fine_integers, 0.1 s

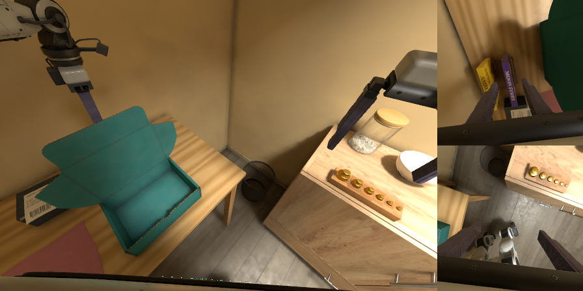R 340 -280 334, 0 0 -100, -50 -87 0, 128. L 522 416 248, -11 9 -99, -71 -70 1, 54. Base. Head 3 49. Camera 148 4 569, 66 3 -75, 5 -100 0
34029,-27994,33403,-30329,8101,-51,12800,52246,41598,24838,-28497,12007,2116,5408,0,0,0,509,8505

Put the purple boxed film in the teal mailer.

34048,-27985,33368,-30334,8102,-43,12800,52201,42392,22338,-28680,11339,2061,5408,-14,0,-1,503,8504
